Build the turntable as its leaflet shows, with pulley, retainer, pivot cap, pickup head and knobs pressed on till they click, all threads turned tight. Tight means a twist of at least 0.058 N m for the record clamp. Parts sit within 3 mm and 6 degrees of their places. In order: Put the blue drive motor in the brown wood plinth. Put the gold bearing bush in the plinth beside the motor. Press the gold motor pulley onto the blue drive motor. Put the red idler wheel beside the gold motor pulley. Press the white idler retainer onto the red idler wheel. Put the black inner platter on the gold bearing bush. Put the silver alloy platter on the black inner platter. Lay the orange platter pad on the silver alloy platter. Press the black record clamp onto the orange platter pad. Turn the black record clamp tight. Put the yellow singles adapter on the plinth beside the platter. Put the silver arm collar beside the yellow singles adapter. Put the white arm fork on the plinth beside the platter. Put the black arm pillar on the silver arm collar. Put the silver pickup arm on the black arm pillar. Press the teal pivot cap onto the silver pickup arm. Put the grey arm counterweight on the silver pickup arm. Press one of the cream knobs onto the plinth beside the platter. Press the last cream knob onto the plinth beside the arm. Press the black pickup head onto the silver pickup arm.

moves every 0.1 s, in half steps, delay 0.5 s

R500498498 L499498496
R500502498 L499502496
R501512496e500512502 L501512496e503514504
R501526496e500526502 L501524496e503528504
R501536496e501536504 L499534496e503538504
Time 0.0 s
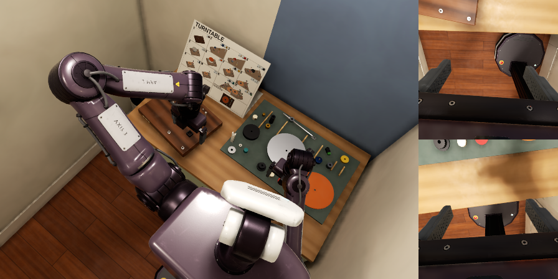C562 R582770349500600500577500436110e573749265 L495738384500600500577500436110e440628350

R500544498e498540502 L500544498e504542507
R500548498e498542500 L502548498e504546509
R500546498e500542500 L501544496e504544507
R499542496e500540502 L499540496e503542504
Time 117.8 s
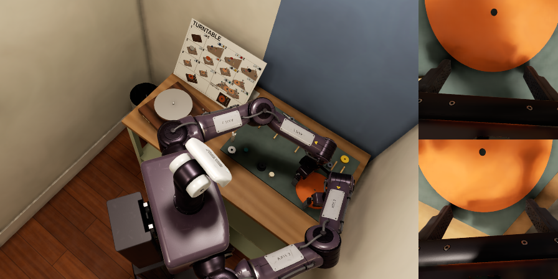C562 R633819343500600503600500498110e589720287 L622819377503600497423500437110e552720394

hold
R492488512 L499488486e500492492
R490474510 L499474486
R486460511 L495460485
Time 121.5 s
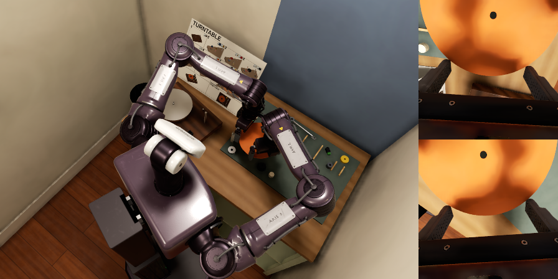C562 R569785389501600501596499527110e581695313 L549785416502600500445501417110e484694435

B500505513
B499510528
B498516544
B497520556
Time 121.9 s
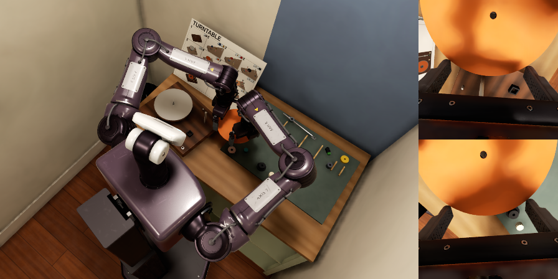C562 R551785403501600501592499540110e572695332 L528785428502600500456501410110e458694438

B497524564
B496525569
B496525568
B496523563
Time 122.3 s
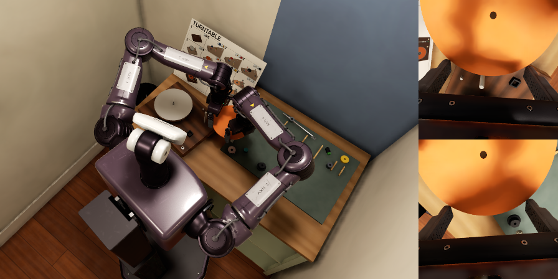C562 R545785409500600502589499545110e569695340 L520785433501600501462501408110e450694439

B497519555
B498515544
B499510530
B500505513
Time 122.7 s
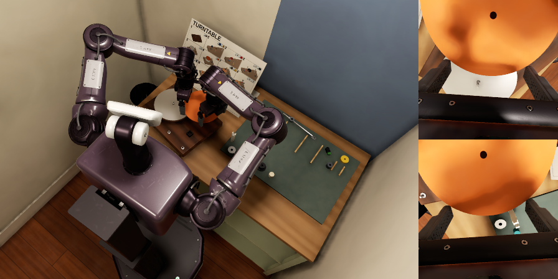C562 R515785431500600501579499562110e555695365 L486785448502600500481501402110e419694440

hold
hold
hold
hold
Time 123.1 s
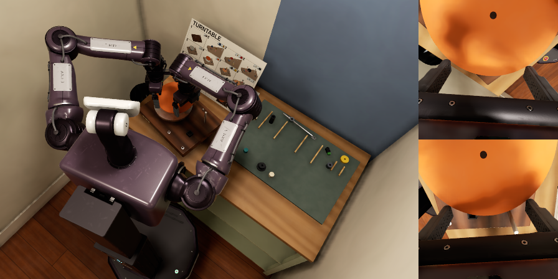C562 R490785441500600502568499573110e538695385 L458785455502600501497501400110e391694436

hold
hold
hold
hold
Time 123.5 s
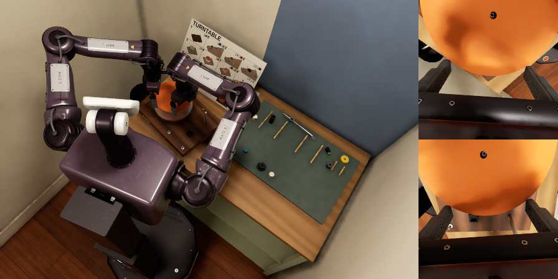C562 R489785442500600502567499574110e536695387 L458785455501600501498501400110e388694435

hold
hold
hold
R490512500 L513512491
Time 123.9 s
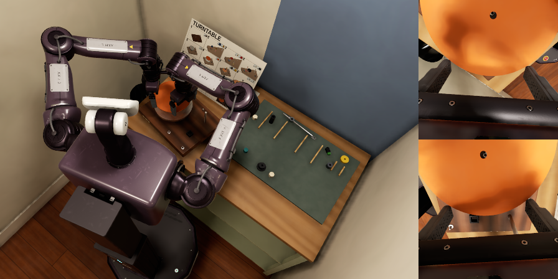C562 R488785442500600502567499574110e535695387 L456785455501600501498501400110e387694435

R492528500 L515528491
R492534502 L517532491
R492528502 L515528493
R490520500 L515520491
R488512500 L513512491
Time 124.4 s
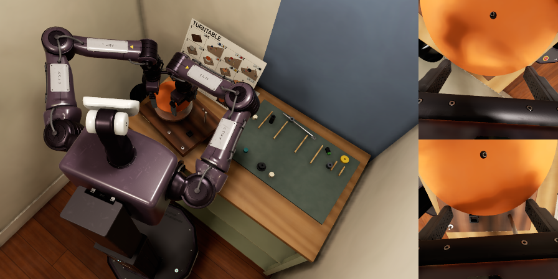C562 R488785442500600502567499574110e535695387 L457785455501600501498501400110e387694435

R488508500 L511508492
R488508502 L511508492
hold
hold
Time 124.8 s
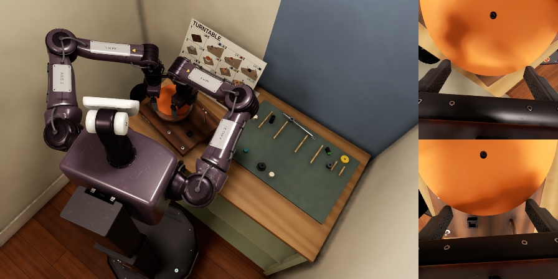C562 R489792442500600501567499574110e536699388 L457792455501600501498501400110e389698436

hold
L513496491
R490498500 L513498491
R488506500 L513506491
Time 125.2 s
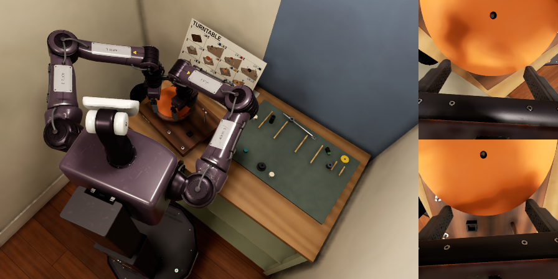C562 R489795442500600502567499574110e536700389 L457795455501600501498501400110e389699437

R488514502 L513514491
R490516502 L513516493
R490510502 L513510493
R490504500 L513504491
hold
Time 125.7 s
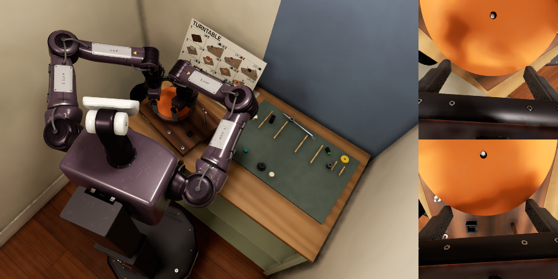C562 R489796442500600502567499574110e536701389 L457795455501600501498501400110e389700437

R490496500
hold
hold
R496496499 L507496495
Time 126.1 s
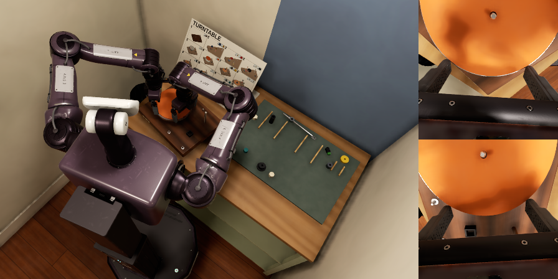C562 R489799442500600502567499574110e536703389 L457799455501600501498501400110e390701437

R503496495 L499496496
R510496490 L491496496
R515492485500498502490 L483492495
R517470484500496502460 L481476496
R519448484500490500460e517466480 L476458492e480476490
R536440475500480500460e527458470 L453452487
